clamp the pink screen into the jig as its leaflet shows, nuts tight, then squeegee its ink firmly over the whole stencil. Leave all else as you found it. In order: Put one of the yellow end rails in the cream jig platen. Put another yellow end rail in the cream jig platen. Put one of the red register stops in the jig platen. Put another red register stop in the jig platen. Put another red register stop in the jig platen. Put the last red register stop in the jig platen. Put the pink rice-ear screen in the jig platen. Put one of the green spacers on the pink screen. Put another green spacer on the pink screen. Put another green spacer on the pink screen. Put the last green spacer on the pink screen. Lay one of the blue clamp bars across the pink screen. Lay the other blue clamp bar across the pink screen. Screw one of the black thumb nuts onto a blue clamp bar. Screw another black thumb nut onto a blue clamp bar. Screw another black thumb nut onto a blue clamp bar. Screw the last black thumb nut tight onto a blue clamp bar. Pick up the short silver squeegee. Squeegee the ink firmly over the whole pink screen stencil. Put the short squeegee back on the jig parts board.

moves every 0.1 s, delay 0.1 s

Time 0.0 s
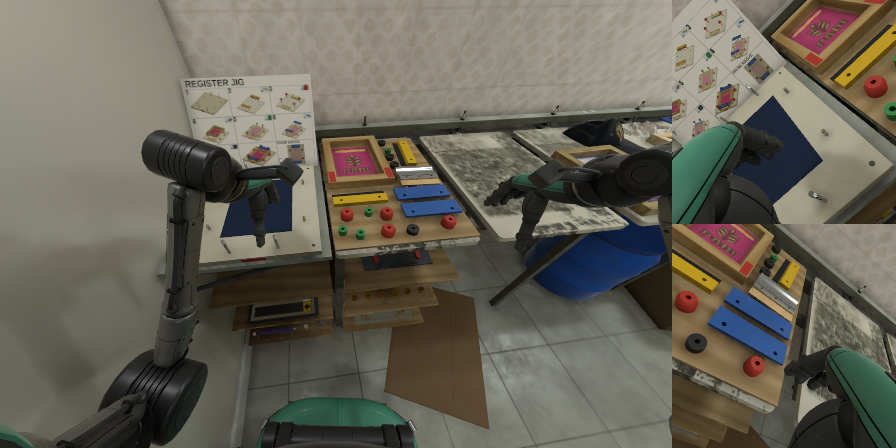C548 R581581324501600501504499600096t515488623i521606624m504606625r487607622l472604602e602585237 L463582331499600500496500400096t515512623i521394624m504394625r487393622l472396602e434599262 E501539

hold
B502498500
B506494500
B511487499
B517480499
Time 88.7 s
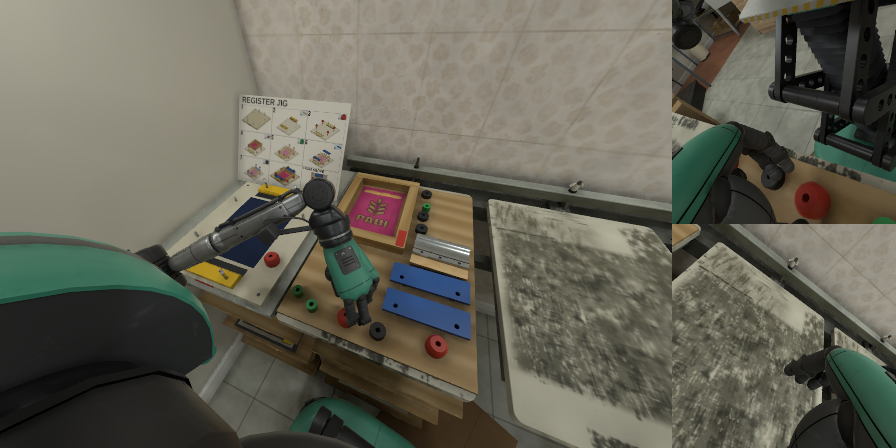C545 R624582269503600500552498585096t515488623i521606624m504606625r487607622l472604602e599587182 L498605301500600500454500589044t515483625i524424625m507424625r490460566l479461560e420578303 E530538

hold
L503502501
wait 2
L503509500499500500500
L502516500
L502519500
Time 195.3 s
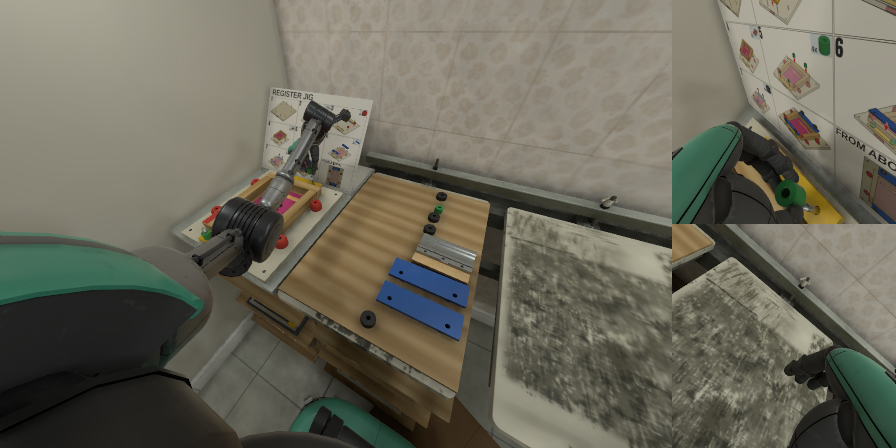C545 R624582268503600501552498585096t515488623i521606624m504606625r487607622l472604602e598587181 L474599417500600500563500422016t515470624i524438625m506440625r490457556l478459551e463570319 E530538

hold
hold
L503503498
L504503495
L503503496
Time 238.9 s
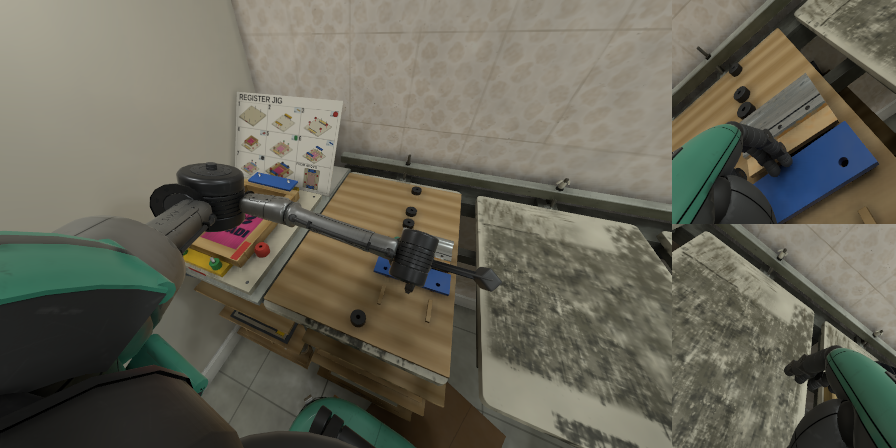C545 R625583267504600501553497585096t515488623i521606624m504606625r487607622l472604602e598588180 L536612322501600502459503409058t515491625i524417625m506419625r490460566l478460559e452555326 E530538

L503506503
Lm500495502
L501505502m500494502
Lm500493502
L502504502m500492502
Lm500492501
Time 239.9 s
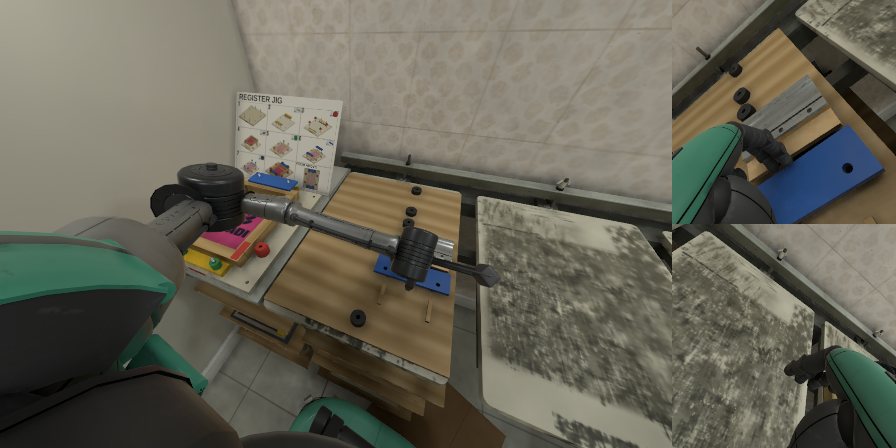C545 R625583267504600501553497585096t515488623i521606624m504606625r487607622l472604602e598588180 L537613323501600502459503409061t515490625i524416626m507413626r490460566l478460559e452555326 E530538

L501503500i499500500m500503500
L501504499
L501504498m500502499
L501504497
L500504497m500502499
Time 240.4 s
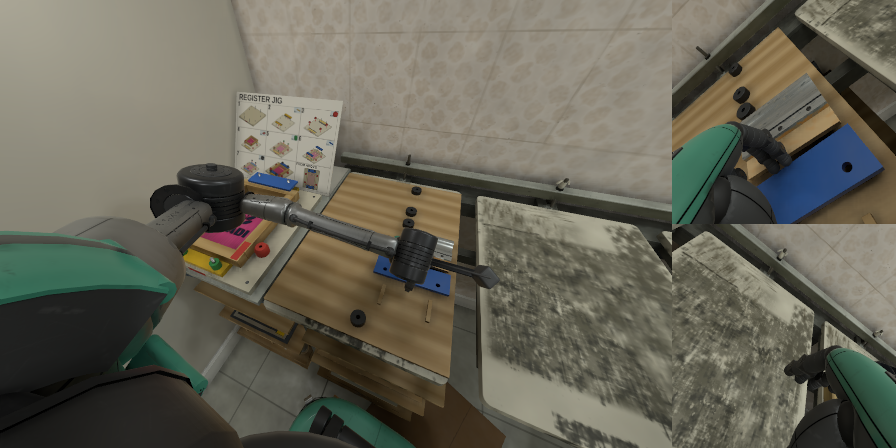C545 R625583267504600501553497585096t515488623i521606624m504606625r487607622l472604602e598588180 L537613323501600502459503409060t515490625i523416625m506415626r490460566l478460559e451556326 E530538

L500504496
L500502497
L500502497
Li501501500
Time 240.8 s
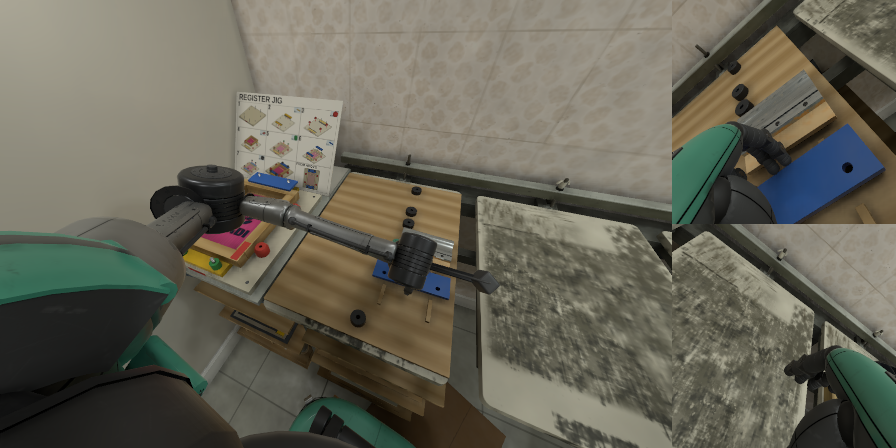C545 R625583267504600501553497585096t515488623i521606624m504606625r487607622l472604602e598588180 L536614321501600502459503409060t515490625i523415625m506416625r490460566l478460559e451556326 E530538

hold
hold
Lm500501501
L503502502m500500501
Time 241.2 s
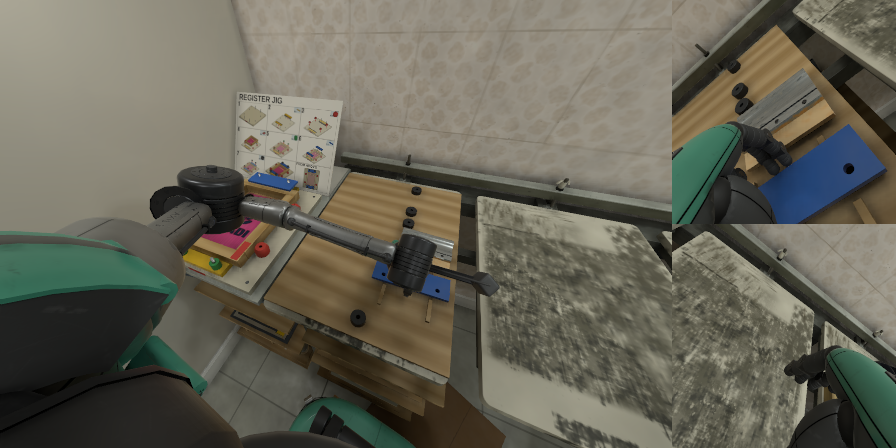C545 R625583267504600501553497585096t515488623i521606624m504606625r487607622l472604602e598588180 L535614320501600502459502409059t515490625i524416625m506417625r490460566l478460559e451556326 E530538

L505503503499498501500
L505504503
L504506502
L503506501
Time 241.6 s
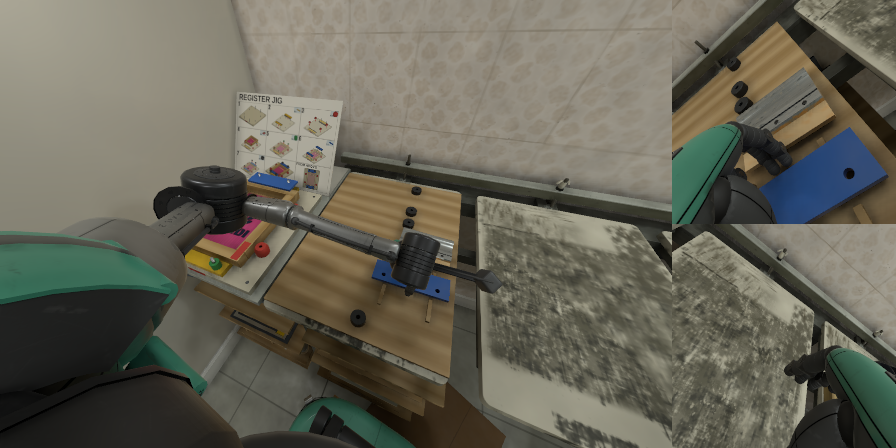C545 R625583267504600501553497585096t515488623i521606624m504606625r487607622l472604602e598588180 L536614321500600501461501408059t515490625i524416625m506416626r490460566l478460559e452556326 E530538

hold
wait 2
Lt500496500i500505500m500505500
hold
Li500505500m500506500
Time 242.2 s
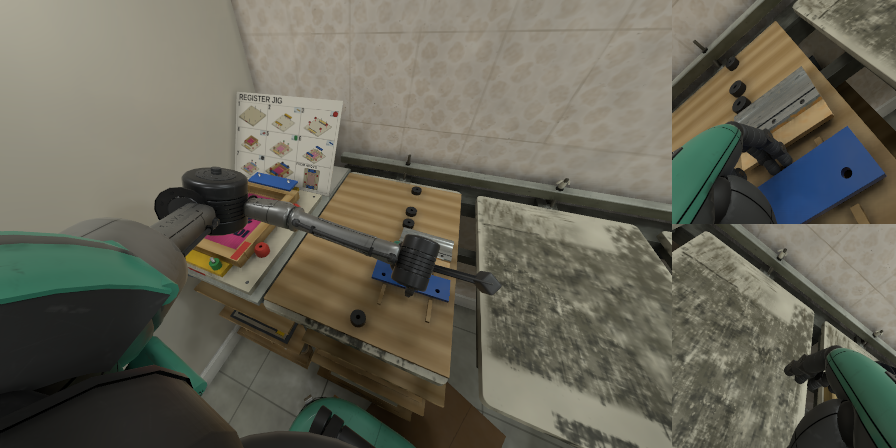C545 R625583267504600501553497585096t515488623i521606624m504606625r487607622l472604602e598588180 L536615321500600501461501408058t515490625i524417625m506418626r490460566l478460559e452557325 E530538

Lt500496500i500505500m500501500
Lt499500500i499501500m500501500
Lt500490499i499504500m500505499r500500499l501500499
Lt501479497i499509499m500511497r500500497l501500498
Lt502470494i499514498m499515496l501500497
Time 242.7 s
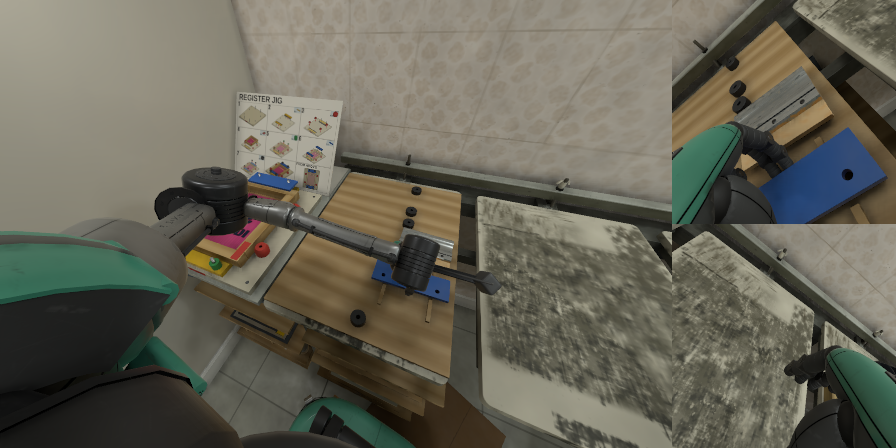C545 R625583267504600501553497585096t515488623i521606624m504606625r487607622l472604602e598588180 L536615321500600501461501408050t515487625i524422626m506422626r490460566l479460559e452557325 E530538

L502497502r500500497
L502486502t502470493i499516497m499516496r500500497l501500498
L502474502r500500497l500500498
L502467501r500500497l500500498
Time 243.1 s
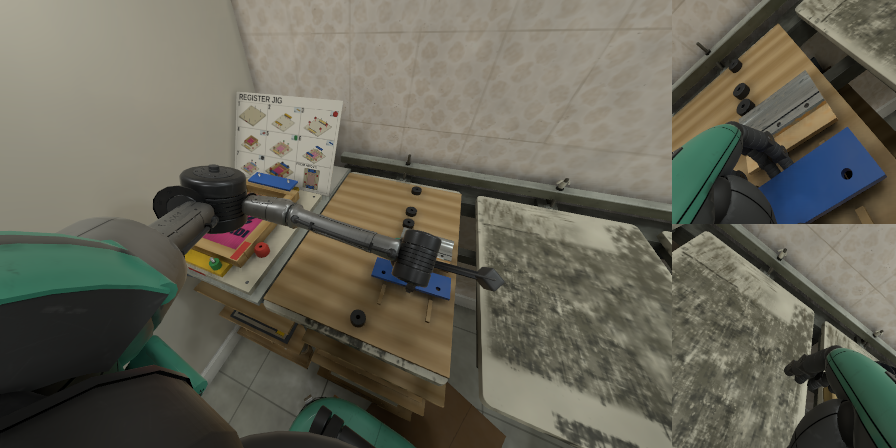C545 R625583267504600501553497585096t515488623i521606624m504606625r487607622l472604602e598588180 L536611321500600501461501408048t515486625i524422626m506422626r490460562l479460556e452556325 E530538

L499466504r500500497l500500498e471479502
L494465510e464477500
L484470521r500499498l500499498e449478496
L470480533e431481488
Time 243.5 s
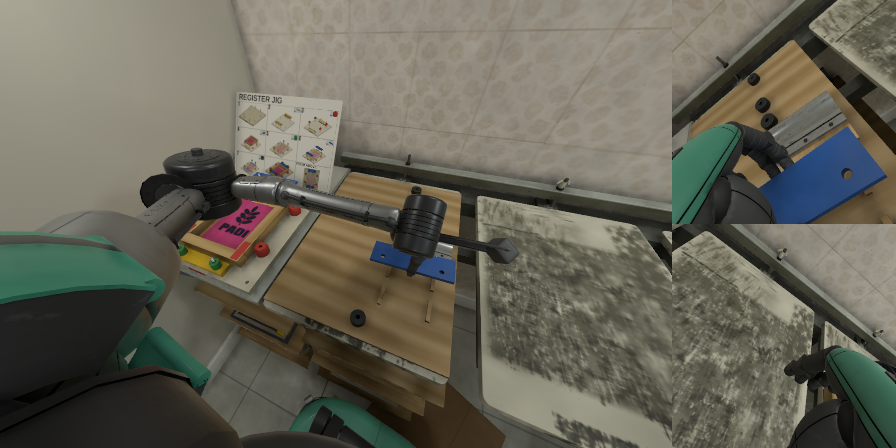C545 R625583267504600501553497585096t515488623i521606624m504606625r487607622l472604602e598588180 L534597323501600501461501408048t515486625i524423626m506422626r490460559l479460553e450550327 E530538

L459492542e418484480
L453498545r500499499l500499499e414486471
L450501544e418485464
L447501540
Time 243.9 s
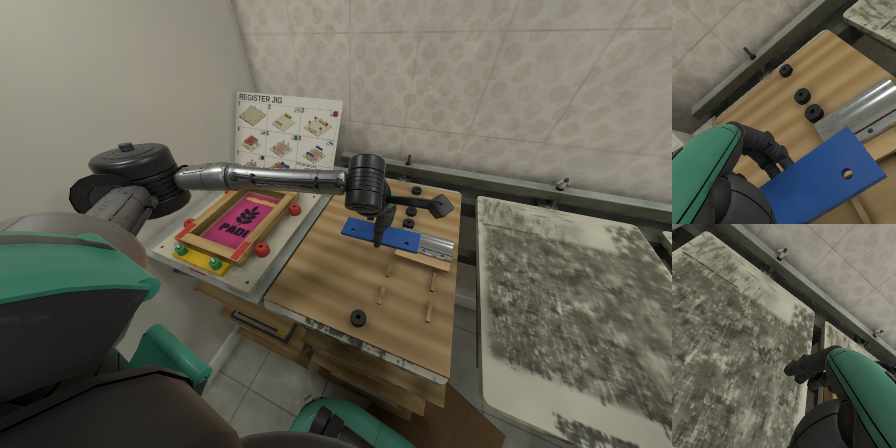C545 R625583267504600501553497585096t515488623i521606624m504606625r487607622l472604602e598588180 L517593340501600501461501408048t515486625i524423626m506422626r490459557l478459552e431544324 E530538

L445501536i498516497r499499499
L444501531500501500500
L449501526
L459501520
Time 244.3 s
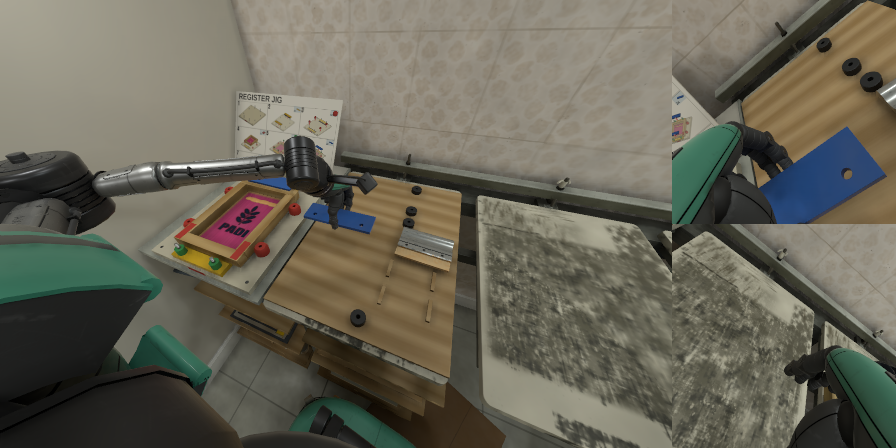C545 R625582267504600501553497585096t515488623i521606624m504606625r487607622l472604602e598588180 L494592354501600501460502408048t515486625i524423626m506423626r490458556l478458551e409540312 E530538

L474501513
L489502507
L499502503500500501500
L503502501
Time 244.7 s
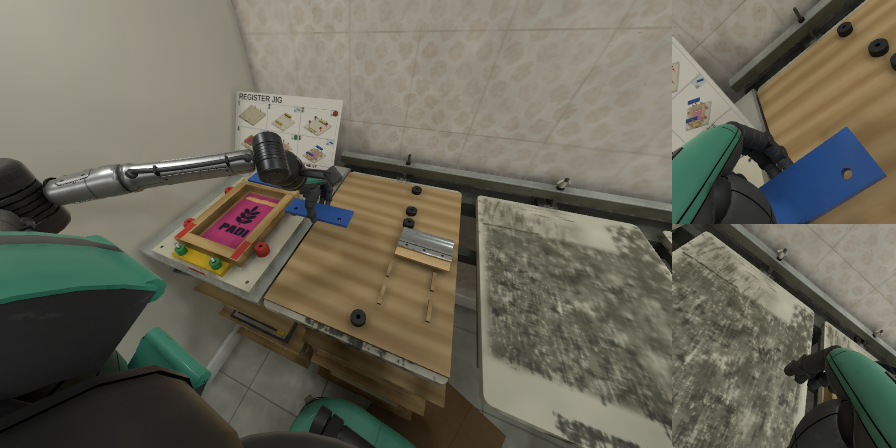C545 R625582267504600501553497585096t515488623i521606624m504606625r487607622l472604602e598588180 L484592358501600502460502408048t515486625i523422626m506423626r490458556l478458551e400537304 E530538

hold
hold
hold
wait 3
L489501499
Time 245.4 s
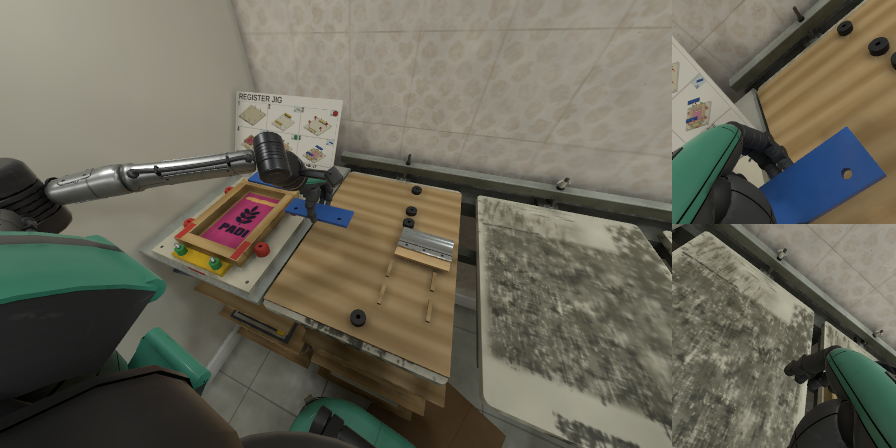C545 R625582267504600501553497585096t515488623i521606624m504606625r487607622l472604602e598588180 L484592358501600502460502408048t515486625i523422626m506423626r490458556l478458551e401538304 E530538

L475501498
L462501496
L457502495
L454502495e470484438
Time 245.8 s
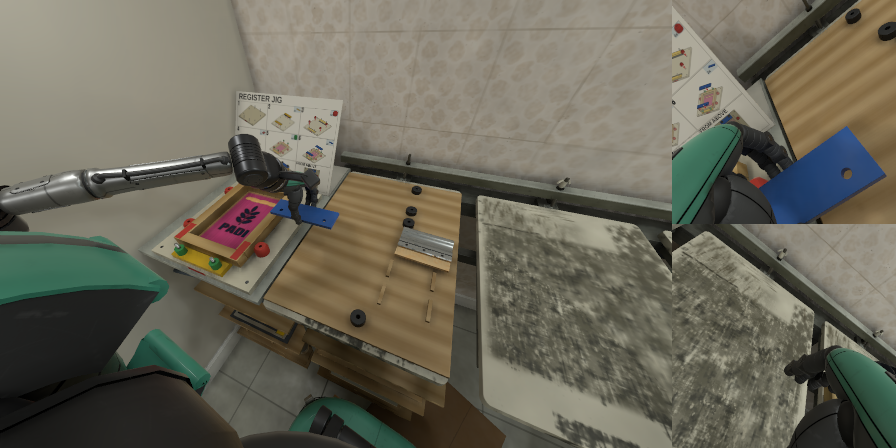C545 R625582267504600501553497585096t515488623i521606624m504606625r487607622l472604602e598588180 L472592357501600502460502408048t515486625i523422626m506423626r490458556l478458551e395535297 E530538

L454501494499501500500e475485437
L455501492e481486439
L455503490e485486439
L457501489e490487442
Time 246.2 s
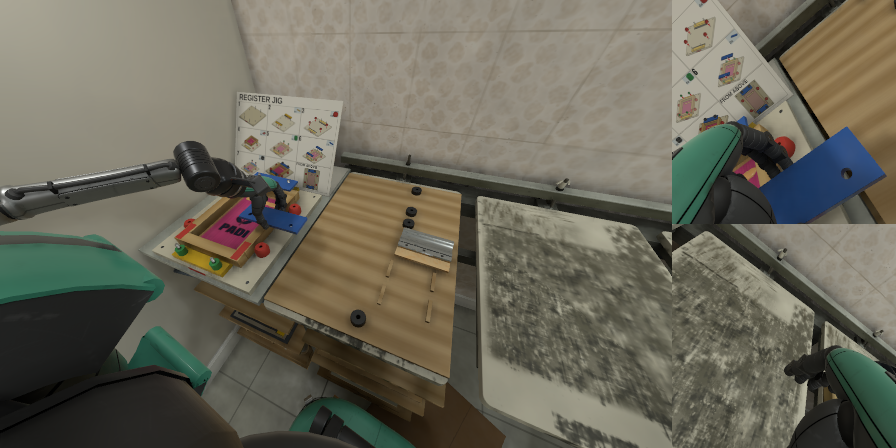C545 R625583267504600501553497585096t515488623i521606624m504606625r487607622l472604602e598588180 L452593355501600502459502409048t515486625i523422626m506423626r490458556l478458551e386531279 E530538

L457502488e494488445
L457501487e497490448
L457501485e500493451
L458501484499501500500t501470493r500499499e502497454
